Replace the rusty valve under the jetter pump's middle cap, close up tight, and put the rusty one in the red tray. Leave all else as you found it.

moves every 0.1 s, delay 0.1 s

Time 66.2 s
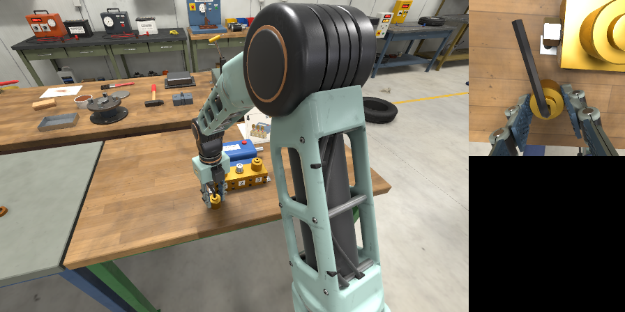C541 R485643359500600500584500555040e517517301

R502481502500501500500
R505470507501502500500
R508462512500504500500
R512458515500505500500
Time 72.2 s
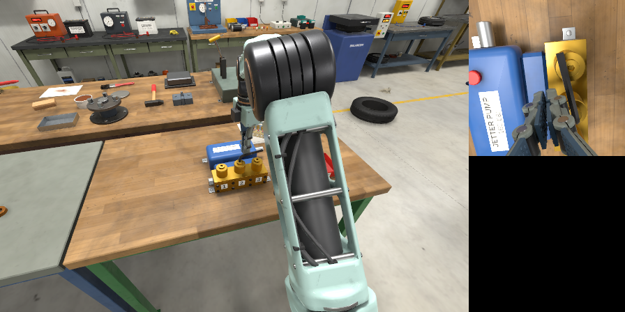C541 R512619396500600500542500409000e516525312

hold
hold
hold
R509500493
R516501483500501500500
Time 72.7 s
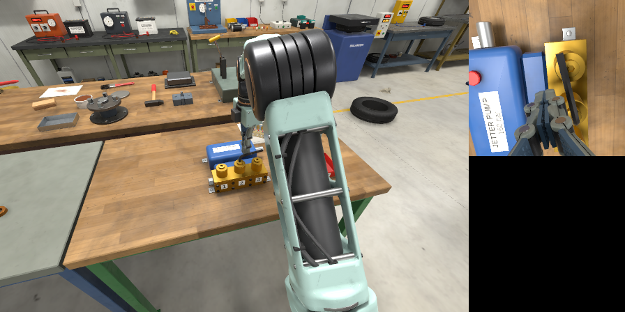C541 R512619396500600500542500409000e516525312

R515500470500502500500
R507499462500503500500
R493499461
R478499466499502500500
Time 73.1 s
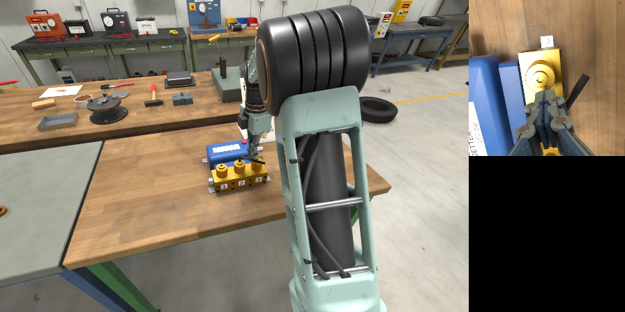C541 R517619384500600500539500408000e519517302

R465500479499503499500
R459500492499503499500
R461501510499502500500
R468501525500502501500
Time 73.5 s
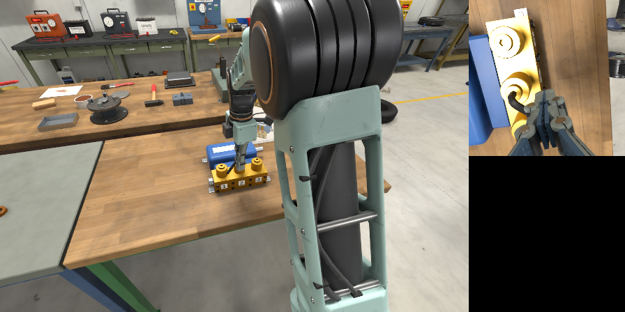C541 R504619375500600500535500407000e516514295

R481501537500503501500
R497501541500503500500
R515501538500502500500
R529500530501502501500
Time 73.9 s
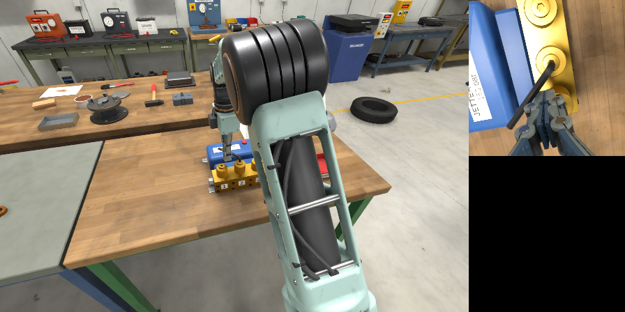C541 R495619389500600499532499405000e510523307

R539499515501503501500
R542499500501503500500
R536500483501502500500
R527499469500502500500
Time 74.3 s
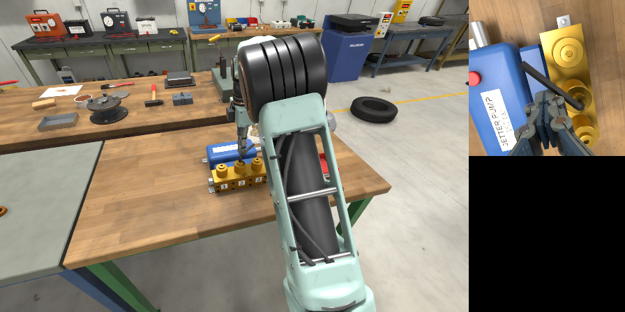C541 R510619396500600499528500404000e515525312

R511499461500503499500
R496500459500503499500
R479500465
R467499476499502500500
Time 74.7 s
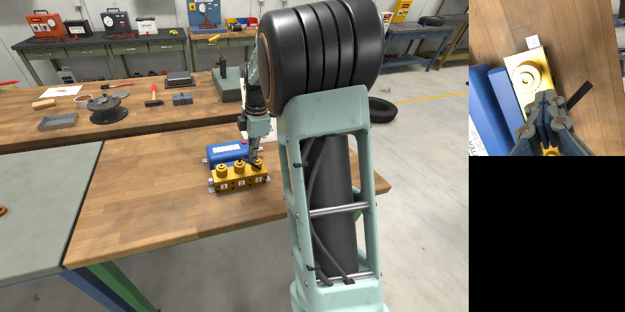C541 R516619381500600500524500403000e519516299

R460500492499503500500
R460500508499503500500
R468501524499502500500
R478501535500502500500
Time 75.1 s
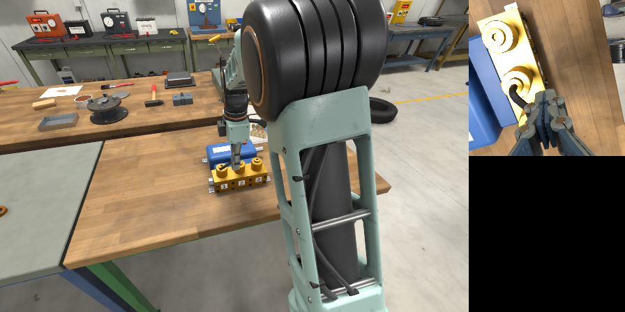C541 R500619376500600500520500402000e514515297

R495501540500503500500
R512501539
R528501531501502501500
R537500518501503501500
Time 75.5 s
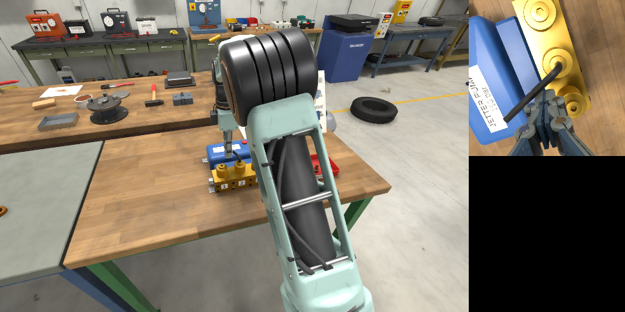C541 R497619392501600499517499401000e510525310

R540499500501503501500
R538499485501502500500
R528499471501502500500
R514499462500503499500
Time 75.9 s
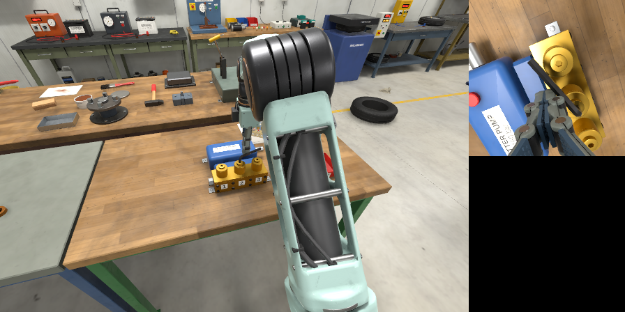C541 R513619394499600500513500401000e516523310

R497499459500503499500
R481499463
R469500475499502499500
R460501488499503500500
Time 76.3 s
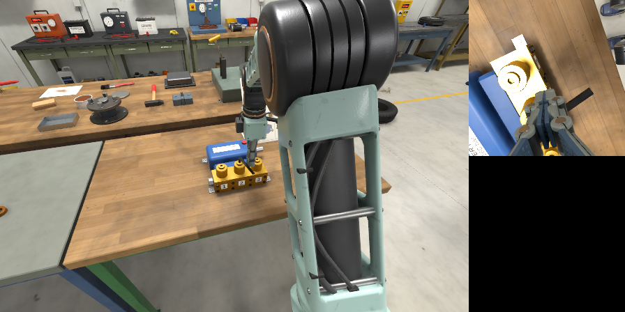C541 R513619378500600501509501400000e518514297

R456501501499503500500
R458500512
R463500524499502500500
R472501532
